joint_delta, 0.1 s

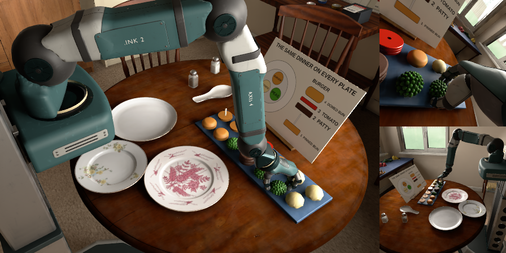R joints 29 73 96 -26 0, 551 -255 28, 0 0 -100, 88 -48 0, 47, tips 16 15 124, 24 77 125, 6 78 125. Torso joints 778. Base. Camera -37 -616 817, 44 62 -65, 82 -58 0

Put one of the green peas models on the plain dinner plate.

R500500500500500485t500515498i499492499m500492498 B500500500
